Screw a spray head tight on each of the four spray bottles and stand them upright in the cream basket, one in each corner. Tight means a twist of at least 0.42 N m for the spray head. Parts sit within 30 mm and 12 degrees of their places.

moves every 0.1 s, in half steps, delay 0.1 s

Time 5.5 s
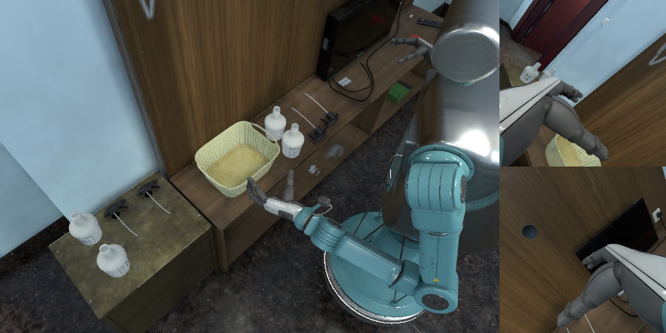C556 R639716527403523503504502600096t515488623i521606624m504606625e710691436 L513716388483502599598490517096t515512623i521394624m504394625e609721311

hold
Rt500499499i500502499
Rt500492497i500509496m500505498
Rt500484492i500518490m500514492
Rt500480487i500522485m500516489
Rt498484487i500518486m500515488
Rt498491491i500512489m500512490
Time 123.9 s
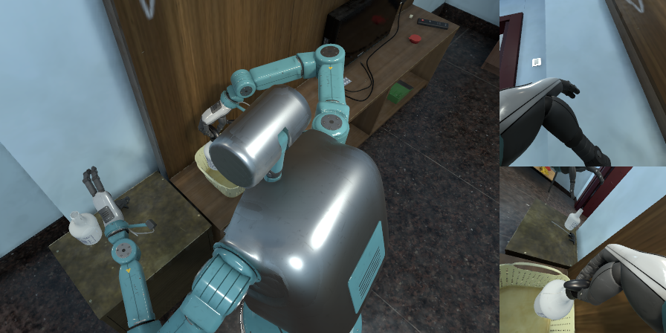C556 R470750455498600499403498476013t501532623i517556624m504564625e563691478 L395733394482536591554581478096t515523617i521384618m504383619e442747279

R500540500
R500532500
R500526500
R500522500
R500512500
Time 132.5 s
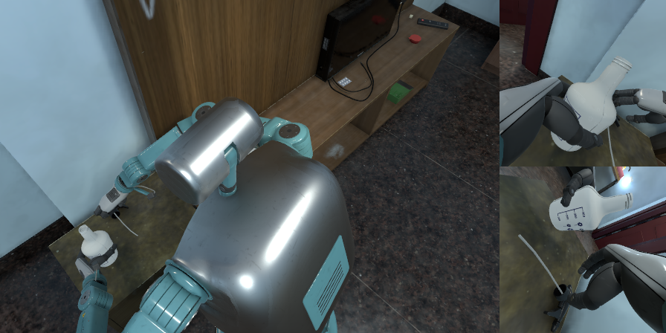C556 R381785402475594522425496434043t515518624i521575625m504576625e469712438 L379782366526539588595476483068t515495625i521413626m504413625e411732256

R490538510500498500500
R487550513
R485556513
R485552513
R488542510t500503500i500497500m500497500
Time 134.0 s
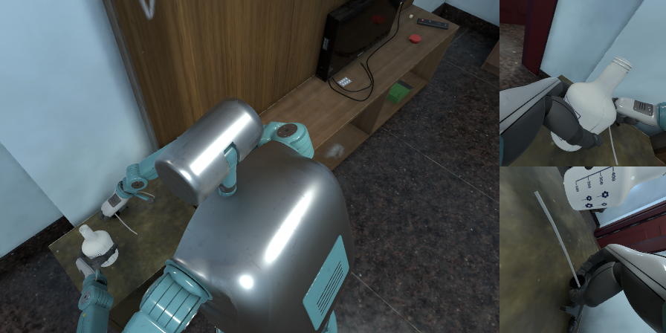C556 R376799406474594522426495433028t515525624i521567625m504568625e467721428 L380782366527539588595476482068t515495625i521413626m504413625e410732256

R512458495492492528500 L529494494494506492500
R515460493488490533500 L529494494494506492500
R515456493488488536500 L530492496494506492500
R513450494489490537500 L529492494492506494500e479470499
R513446494489490537500 L527492496492508494500e479470499
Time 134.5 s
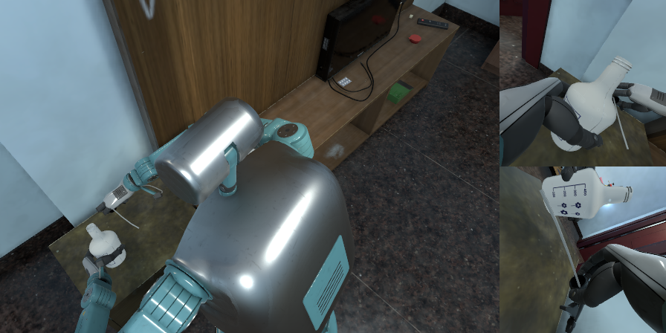C556 R378786405451586513434473430027t516525624i521567625m504567625e477721441 L387780365533543584593469480068t515495625i521413626m504413625e407726254

R515444496489490537500 L526492497494508492500e484476500
R516440495491490536500 L526492497494506492500
R518438493489490534500 L526492497494506492500
R516436495488490536500 L525494495494506492500
R515436496489490537500 L523494497494506492500
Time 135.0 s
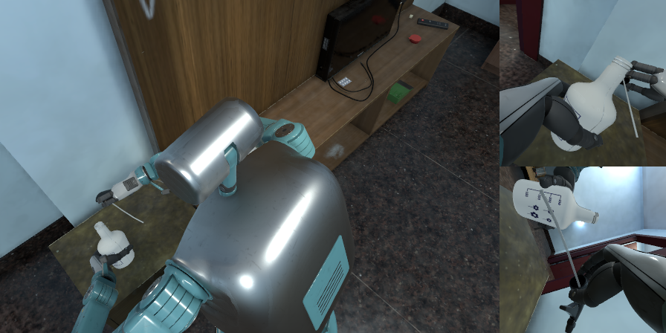C556 R381770403424565499455447429027t516525624i521567625m504567625e491729447 L395778364541545579589461477068t515495625i521413626m504413625e403719254

R516436495489492537500 L523492497494508492500
R515436493488492536500t500521494m501493498 L524492498494508492500
R513436497489490534500 L523494497495506494500
R512436495489490537500 L523494497495506494500
R512438495489492537500 L520492496494506492500
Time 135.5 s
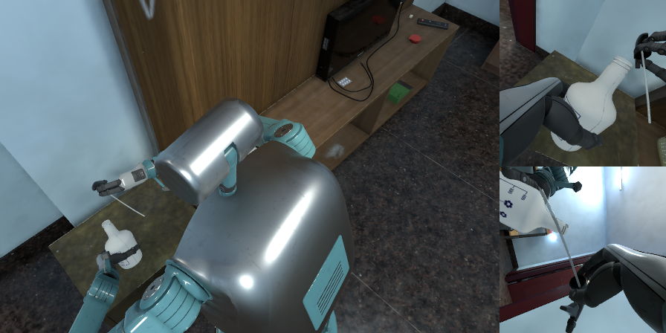C556 R385751401408536486482428433027t515525624i521567625m504567625e497731449 L402777363548546574585454474068t515495625i521413626m504413625e401715254

R510442497488492536500e495500497 L522492498494506492500
R509442498488490536500e488498495 L522494498495508494500
R509446498489490537500e484502490 L520494496495508494500
R509450498491492536500 L520492496495506494500
R507454499491492536500 L520492499495506494500
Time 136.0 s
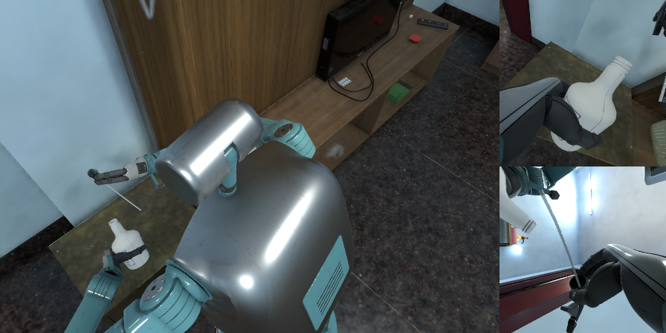C556 R388734400403501476513420441027t515525624i521567625m504567625e495732448 L408775362556547569580447471068t515495625i521413626m504413625e399712255

R504458499489492537500 L518494500495506494500
R504464499488492536500 L519494498495508494500
R504470499488492536500 L519494498495508494500
R502476499489492537500 L517492499495506494500
R500482497491492536500 L517492499496506493500e492488509
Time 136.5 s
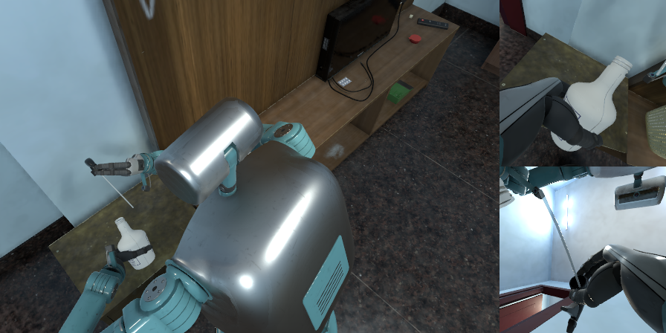C556 R390722400410467471544425451027t515525624i521567625m504567625e487734440 L413773361562546563575441469068t515495625i521413626m504413625e397710256

R502490496492494528500 L517494499496506493500
R505496496494496521500 L517492499495508494500
R503500497496498511500
R500498497498500504500 L504498499
R500500500
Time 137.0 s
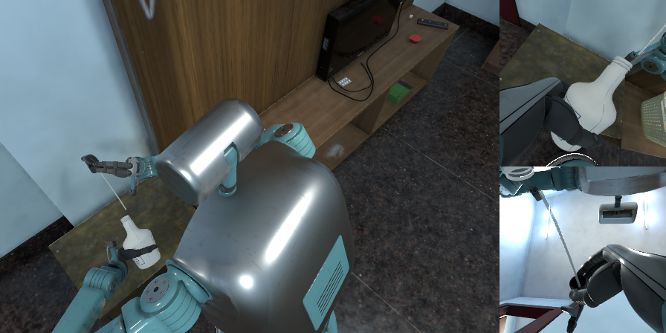C556 R391718399422445469563434459027t515525624i521567625m504567625e477734429 L417771361568545558570436468068t515495625i521413626m504413625e395708257

Rt502521494 L500500500
hold
L498500501
R500498497493506504500 L498496504
R502498496488512507500 L495490509
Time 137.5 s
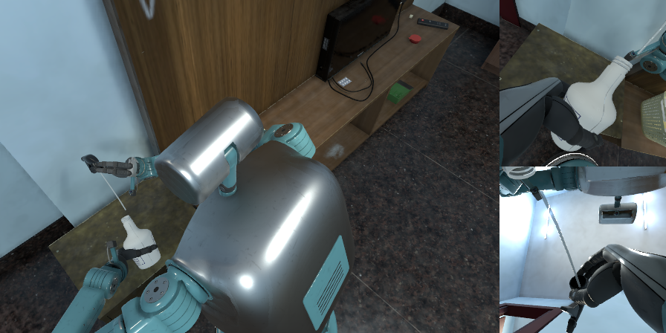C556 R391718399422445470563434459027t515525624i521567625m504567625e477734429 L417771361568545557570436468068t515495625i521413626m504413625e395708257

R500500497491510505500 L487474519
R498504501497504503500 L477458532
R497506503 L468442547
R494506502 L463430556
R496504501 L461424560
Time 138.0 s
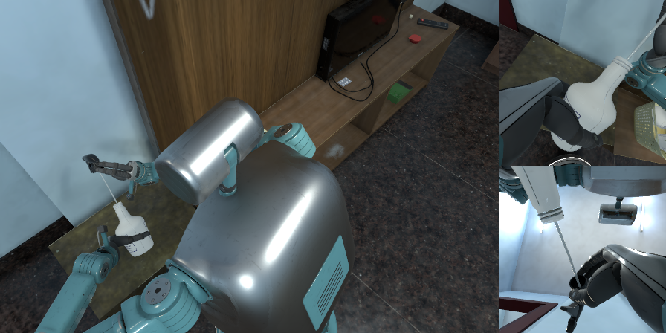C556 R390719399423441478563434459027t515525624i521567625m504567625e476736426 L412761369568545557570436468068t515495625i521413626m504413625e392706262

R498504501 L463426559e474472547
R500502500 L467436551
L474452537
L485474520
hold
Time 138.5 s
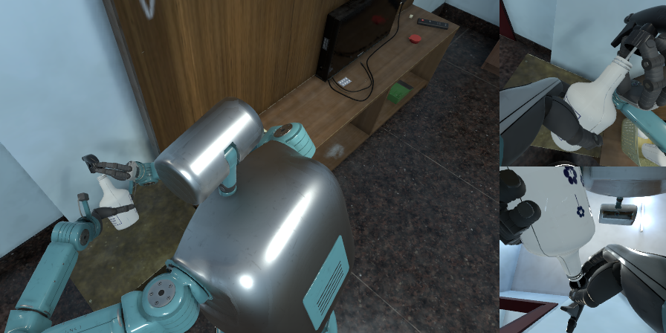C556 R390719399423441478563434459027t515525624i521567625m504567625e475735424 L403744382568545557569436468068t515495625i521413626m504413625e386700273

L498498501
L500500500
R500502500
R502508496
R505512493500498497500
R506514492t503521494
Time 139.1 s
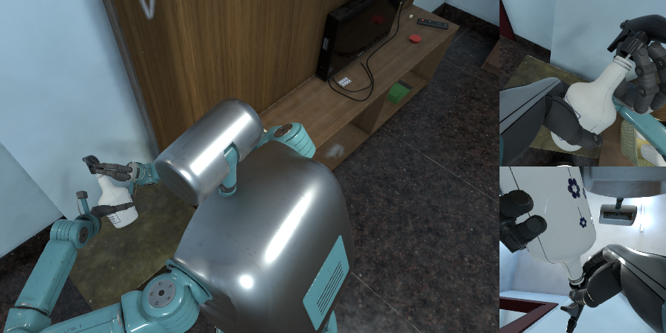C556 R390721398422441478562434459027t515525624i521567625m504567625e475736424 L403744382568545558570436468068t515495625i521413626m504413625e386700274

R506514492
R505512491
R505510491 L500500500498498501500
R503504495502506496500 L500500500495488509500
R502500496506510492500 L500498500488478517500
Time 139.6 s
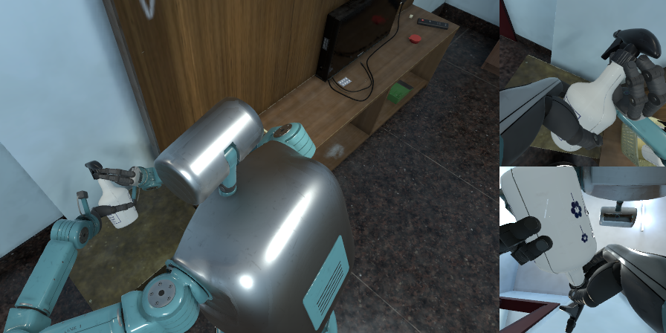C556 R392724396422442477562433459027t516525624i521567625m504567625e477737423 L403744382567546558571436469068t515495625i521413626m504413625e386700274

R504500499508514488500 L503496500485472523500
R503500497508514488500 L501498502485472523500t503482499i499512499m500506500
R502500499507514489500 L501498502486472524500
R502500499507512489500 L500498500486472524500
R504500499508512488500e528500528 L500498500485472523500
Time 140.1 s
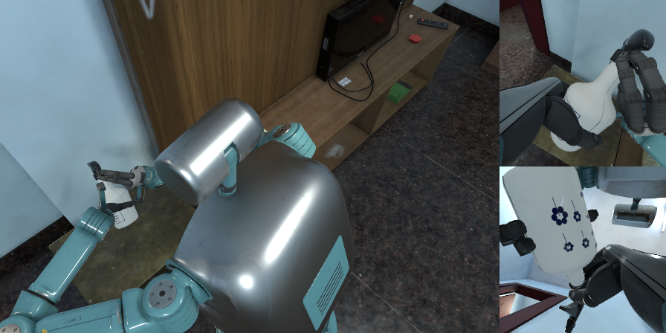C556 R392724396414451484549431447027t516525624i521567625m504567625e485740431 L402745382540565564587450497067t515495625i520413625m504413625e384699280

R503500497507512489500 L500498503485472523500
R502500499505508493500 L500498503491482515500
hold
hold
R502502499
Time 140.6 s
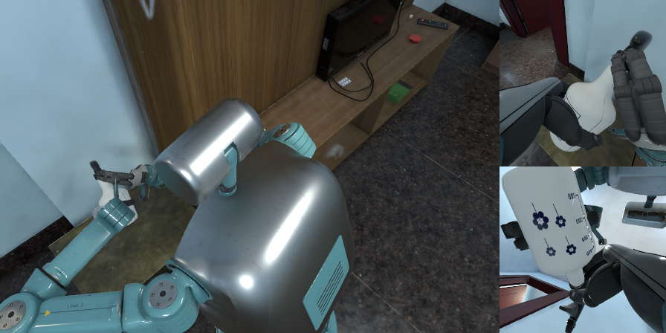C556 R392724396410457488541430441027t516525624i520567625m504567625e491740436 L402745382521574564591462514067t515495624i520413625m504414626e383699291

Rt501516496i500490498m500495499 Lt502478499i500515500m501507499
R503502500t500506499i500497499m500498499 Lt503465496i500523498m501511499
R504504499t500499500i500501500m500501500 Lt504463495i500524498m501512498
Rt500499500 Lt504460493i500528496m500516498
R506502501t501498500i500501500m500502500 Lt505461492m500516497
R521500514503498497500t501498500i500502500m500502500 L502502499500502500500
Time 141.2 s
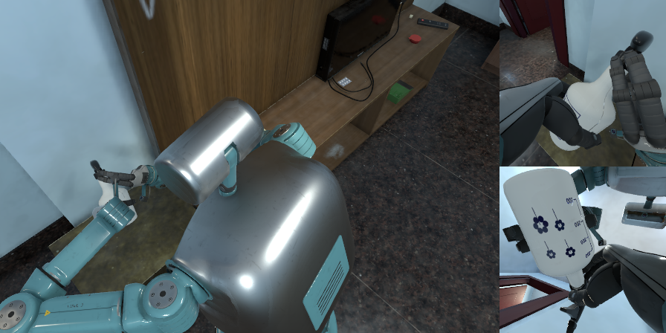C556 R392724396410457488541430441031t515523625i521569625m504569625e491741436 L402745382521574564591462514063t514493625i521415625m504415626e383699291

R539500525509496492500t500495500i500506500m500506500 L503506497501506502500
R542498525516492485500t500494500i500508500m500508500 L503514497504510502500
R538496521522488479500 L503518497507514502500e503506475
R531494516524486475500t500497500 L505520496508516504500e503506472
R530494514524486473500 L505520496508518504500
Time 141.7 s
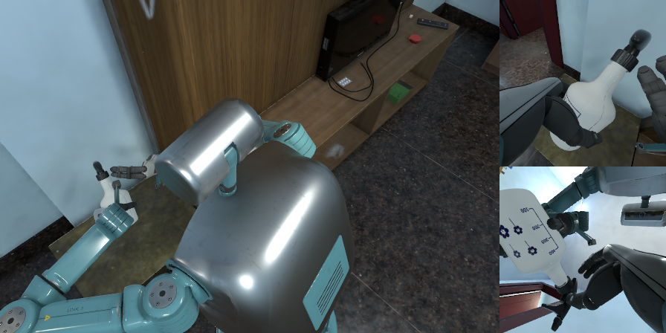C556 R402724401407474476536434434046t516516625i521577625m504577625e504733451 L402748382526572565593463503062t516492624i521415625m504416625e383700286

R529494510524488473500 L505520496510518502500
R528494508524490473500 L503520497510518502500
R527492504523490471500 L504522499511518504500
R525492503522490469500 L504522499511518504500t502462493
R524492501522492469500 L506522501510520502500
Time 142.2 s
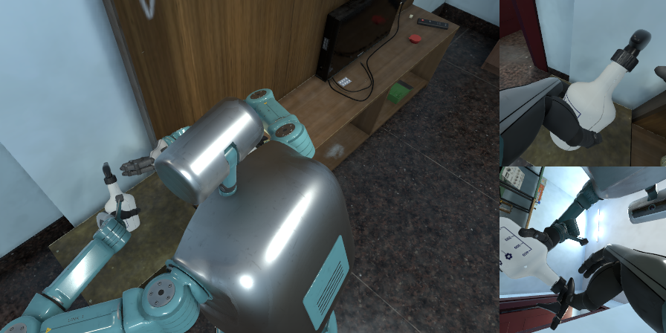C556 R409724403406503465527441424047t515516625i521577625m504578625e511720461 L404753382534567566593466486062t516492624i521415625m504416625e385703280

R522492498520494468500 L506520501510520502500
R520494496519494466500e503418523 L504520502511518504500
R516492495519494466500 L506522501509518505500
R515492493517494468500 L504522502509520505500
R515492493517494468500 L505520503510520502500
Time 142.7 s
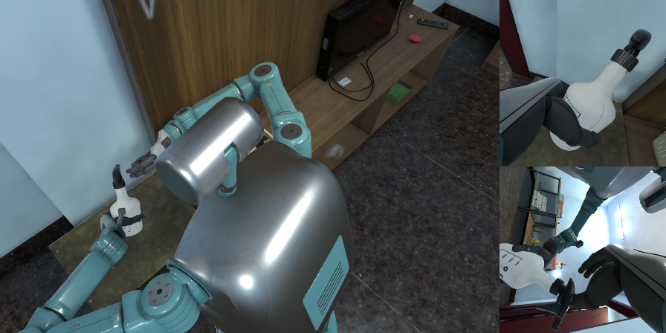C556 R414723402414537464515450415047t515516625i521577625m504578625e513700468 L406759382544563564590472466062t516492624i521415625m504416625e387706275

R512494493522492469500 L505518503510518502500
R511494491526490471500 L505518503510516502500
R508496491527486476500 L505518503508516504500t501462493
R508498491526484478500 L505516503508516504500
R505500491526482478500 L507514505507514502500
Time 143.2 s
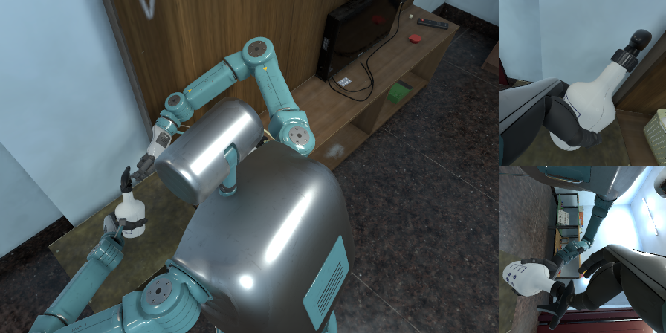C556 R418723400430564468512466407047t515516625i521577625m504578625e508676467 L408763383553559561583478449062t515492624i521416625m504416625e388709273

R504500492526478478500 L504514505507514502500
R499500493525476480500 L504514505508514504500
R496502493523476481500 L505514503507514502500
R495502491520474481500 L507512505507512502500
R495504491519474482500e447480461 L505512506507512502500
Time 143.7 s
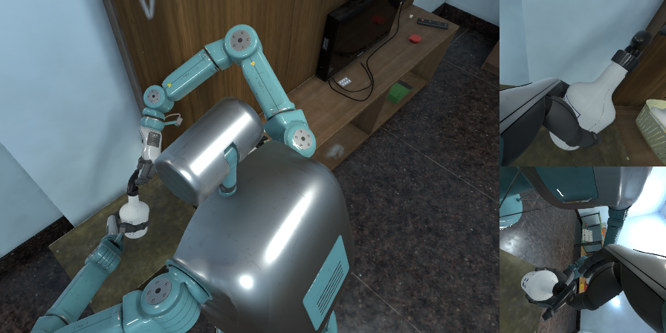C556 R419724398450582472527485405047t515516625i521577625m504578625e495658457 L409767384559556558576484438062t515492624i521416625m504416625e389711274

R494506492516474479500e444492460 L507514505507514502500
R495508494512474477500e440500459 L507514505508514504500
R491510495508476472500e441518463 L505514506508514504500e501506502
R491508495507476474500t500504500i500497500m500497500e441536469 L508512506507514502500e497504515
R493506498512450493500t500505500m500498500e446550475 L507510505504510502500
